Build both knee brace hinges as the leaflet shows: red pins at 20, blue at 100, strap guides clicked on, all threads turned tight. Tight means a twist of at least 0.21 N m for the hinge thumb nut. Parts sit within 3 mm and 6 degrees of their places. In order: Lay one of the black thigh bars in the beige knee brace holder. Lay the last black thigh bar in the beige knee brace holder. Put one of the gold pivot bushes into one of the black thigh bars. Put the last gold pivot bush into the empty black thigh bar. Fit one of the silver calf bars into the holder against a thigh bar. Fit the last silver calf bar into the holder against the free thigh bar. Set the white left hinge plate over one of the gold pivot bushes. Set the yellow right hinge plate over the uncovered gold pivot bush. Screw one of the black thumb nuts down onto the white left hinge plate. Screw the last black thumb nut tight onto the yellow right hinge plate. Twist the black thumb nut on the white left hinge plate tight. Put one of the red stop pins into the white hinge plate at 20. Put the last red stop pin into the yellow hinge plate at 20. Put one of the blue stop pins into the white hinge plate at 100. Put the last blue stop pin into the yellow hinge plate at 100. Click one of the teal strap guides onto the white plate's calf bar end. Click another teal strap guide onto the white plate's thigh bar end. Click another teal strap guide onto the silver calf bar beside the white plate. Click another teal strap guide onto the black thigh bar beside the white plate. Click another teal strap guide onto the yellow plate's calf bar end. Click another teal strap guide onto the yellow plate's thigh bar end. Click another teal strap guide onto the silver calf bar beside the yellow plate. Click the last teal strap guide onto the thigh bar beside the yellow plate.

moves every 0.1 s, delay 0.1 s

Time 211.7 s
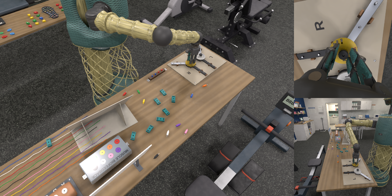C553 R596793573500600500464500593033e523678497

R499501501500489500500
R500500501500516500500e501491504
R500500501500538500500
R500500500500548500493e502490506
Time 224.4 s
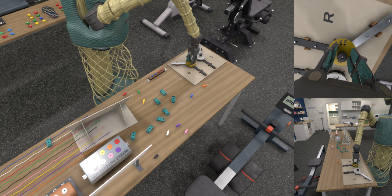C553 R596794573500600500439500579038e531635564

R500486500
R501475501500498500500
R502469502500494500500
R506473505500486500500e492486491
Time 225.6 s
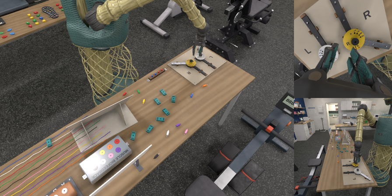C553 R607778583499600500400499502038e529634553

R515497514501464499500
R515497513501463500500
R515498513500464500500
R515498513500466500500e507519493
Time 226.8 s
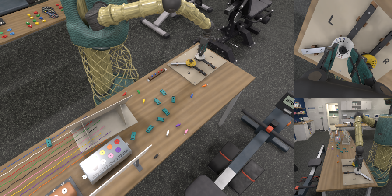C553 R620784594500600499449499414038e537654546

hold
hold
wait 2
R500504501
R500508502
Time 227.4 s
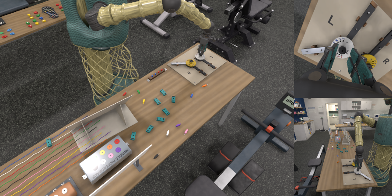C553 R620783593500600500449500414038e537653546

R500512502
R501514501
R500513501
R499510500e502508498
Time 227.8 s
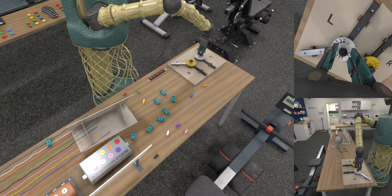C553 R620788594500600500448500414038e538657547

R499505500
R500501500
hold
R500499501500500500483
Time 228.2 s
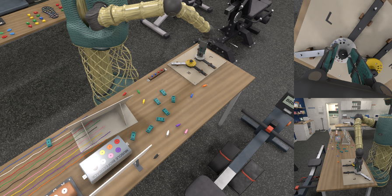C553 R620791594500600500449500414038e539659547

hold
hold
R500500500
hold
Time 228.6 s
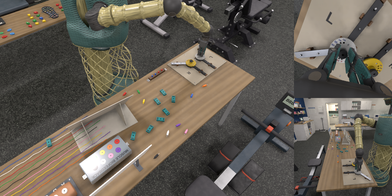C553 R620791594500600500449500414025e539659547

R500500500500500500495
hold
hold
R500500500500523500500
R500500500500547500500e499489519
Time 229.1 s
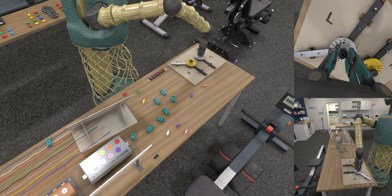C553 R620791594500600500449500414025e539659547

R500500500499555500500
R500500500500552500500
R500500499500533500500
R500500499500512500500
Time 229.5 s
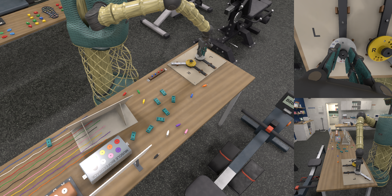C553 R620791594500600500405500470025e538654556

hold
hold
R500500499499501500500
hold
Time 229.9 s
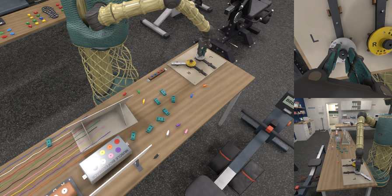C553 R620791594500600500402500480025e538653557

hold
R500500500500523500500e500497508
R500500500500546500500
R500500500499555500500
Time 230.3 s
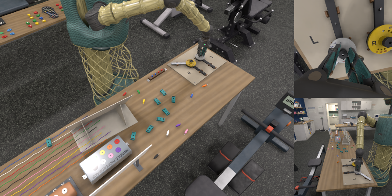C553 R620791594500600500400500494025e538652559

R500500500499552500500e497493527
R500500499499533500500
R500500499500512500500
hold
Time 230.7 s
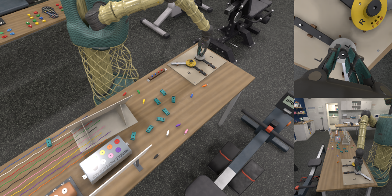C553 R620791594500600500418500558025e537650569

hold
hold
R500500500500503500500
R500500500500506500500
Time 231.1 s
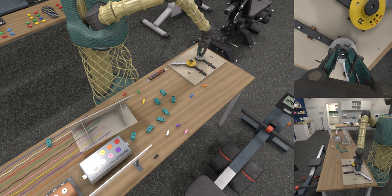C553 R620791594500600500420500560024e537649569

R500500501500507500500
R500500501500507500500
R500500500500505500500
hold
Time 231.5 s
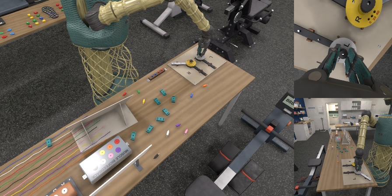C553 R620791594500600500425500567024e537649571

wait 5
R500500499
hold
hold
R499500498
R498500497500501500513
hold
hold
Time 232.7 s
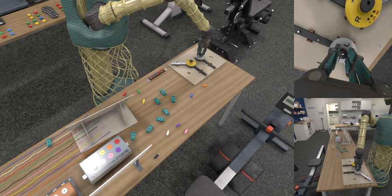C553 R620791594500600501426500567025e537649570

hold
hold
hold
R500500500
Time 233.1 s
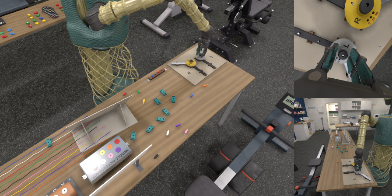C553 R620791593500600500426500568037e537649570

hold
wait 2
R500494500
R500487501500500500484
R498479501500499500500
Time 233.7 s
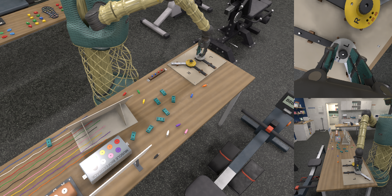C553 R620790593500600500426500568037e537648570

R495475499500497500500
R487479495500492500500
R477489492500486500500e491479484
R467496488500479500500e490479477
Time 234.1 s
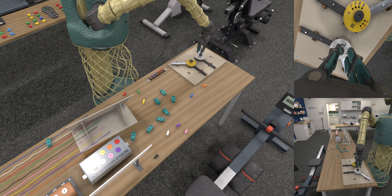C553 R615781592500600500421500561021e533640569

R458499484500474500500e488477474
R452499483500470501500e486476472
R451499483500470501500e486478472
R457500485500474501500e488483476
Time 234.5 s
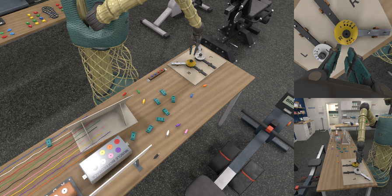C553 R597780586501600500403501524021e528630559

R466500488500479501500e490487481
R478500492500486501500e493492487
R487500495500492501500e496496492
R494500498e499499496
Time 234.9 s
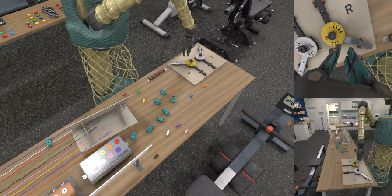C553 R583780582500600500400500497021e523623551

R499500499500499500500
hold
R500500500
B500500499
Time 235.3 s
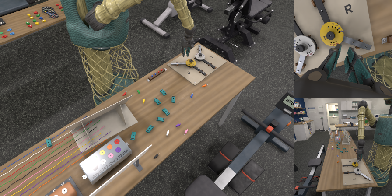C553 R583780581500600500400500495021e523623550

B500500489
B500500472
R499499498 B500500458
B500500456
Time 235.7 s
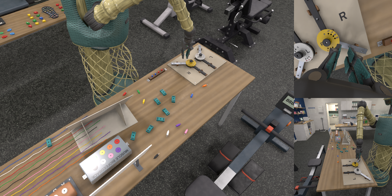C553 R580780572500600500400500500021e520623546

B500500466
B500500484
R501501503
hold
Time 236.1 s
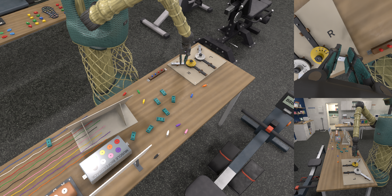C553 R575780558500600501400500508021e511623535

hold
hold
hold
hold
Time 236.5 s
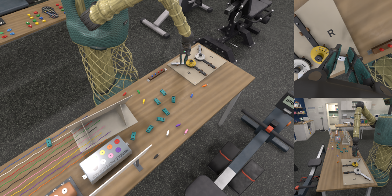C553 R575780559500600500400500508021e511623536

R497500500500498500500
R492500498500495500500
R482499496500490500500
R473499494500485500500
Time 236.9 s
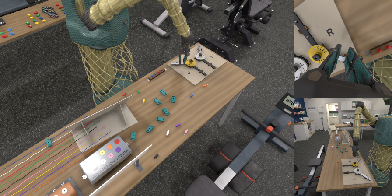C553 R572780558500600500400500503021e511622535

R462499492500478500500
R454500490500473500500e484487483
R450500489500471500500e483486482
R450500489500471501500e484487485
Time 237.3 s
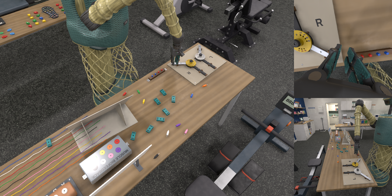C553 R555780555501600500405501468021e505617530

R458500491500475501500e487490489
R468503493499481500500e492494494
R480511496499487500500e502502501
R489518498500493501500e511509507
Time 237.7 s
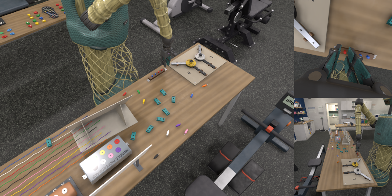C553 R538781551501600500422501438021e500612526

R496519499e513511509
R499515500
R500507500
R500501500
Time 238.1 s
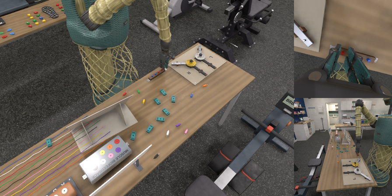C553 R536789551500600500424500435021e504616529

hold
hold
hold
R499504500
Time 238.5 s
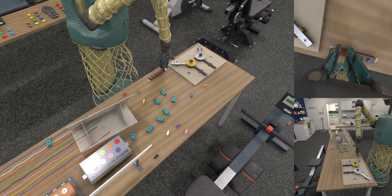C553 R536789551500600500424500435021e505617530

R499510499
R500516499
R500519500
R499516500
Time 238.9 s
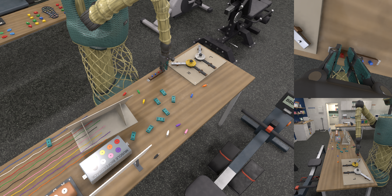C553 R536794551500600500424500435021e508619532

R499512500
hold
hold
hold
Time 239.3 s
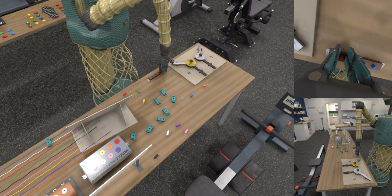C553 R536798550500600500424500435021e512623536

R500500500500500500478
hold
hold
hold
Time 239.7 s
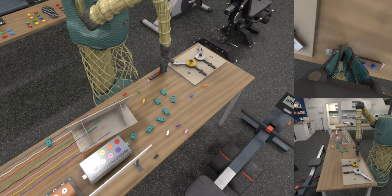C553 R536798550500600500424500435010e512623536

hold
hold
R500494500
R500486500500499500500e490490489
R502474502500498500500e481483479
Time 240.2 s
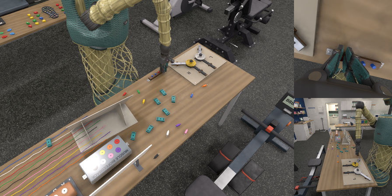C553 R536796550500600500424500435010e511623535

R504466503500495500500e475479473
R509466507500489500500e476484470
R516474512500482500500e483495469
R525485517500474500500e495509472
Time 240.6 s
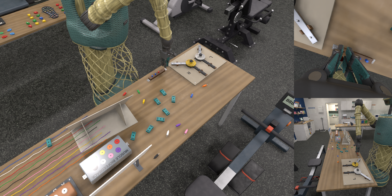C553 R539783553500600500433500426010e502615526

R530495521500468501500
R533499523501465500500
R533500523501464500500
R532500523500464499500e513527489
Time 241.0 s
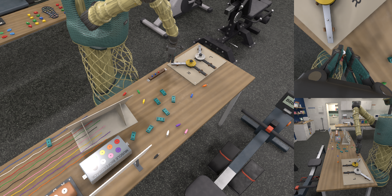C553 R552780561499600500476500403010e502622515

R532500523500465499500e514529492
R532500523501464499500
R532500523501464500500
R532500523500464500500e516528501
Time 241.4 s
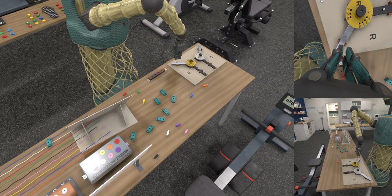C553 R567780571500600500531500405010e508634511

R533500524500464499500e516528503
R533500524500464499500e515527506
R532500523500465499500e515527508
R532500523501464499500
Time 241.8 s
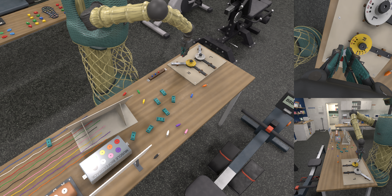C553 R581780581499600499576500435010e515647512

R532500523501464499500
R532501523500464500500
R533500523500464499500e515527517
R533500524500464499500e514528517
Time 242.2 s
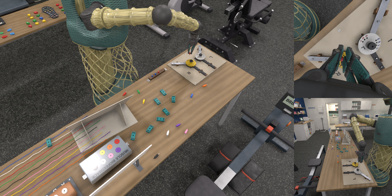C553 R596780591499600500599501484010e522658518

R531500522500465499500e513525519
R528500520500469499500e511521519
R523503517500474499500
R515510512500482499500
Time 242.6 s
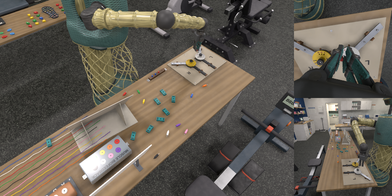C553 R609780600499600500594501533010e528670526

R509517506500490499500
R504518502
R501515501
R500508500
